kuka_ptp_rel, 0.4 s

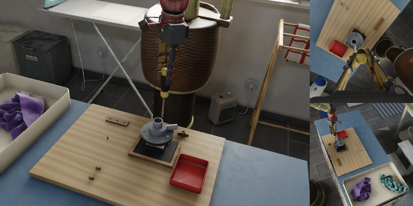R joints -18 9 37 88 -2 47 -114, 559 166 294, -1 -3 -100, -73 -68 2, 31. Torso joints 414. Camera 1292 459 759, -74 -33 -59, -44 90 4

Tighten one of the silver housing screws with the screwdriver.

PTP_REL {A1 -0.02, A2 0.00, A3 1.06, A4 -0.62, A5 -0.02, A6 -0.42, A7 0.04}
GRIP(0.0)
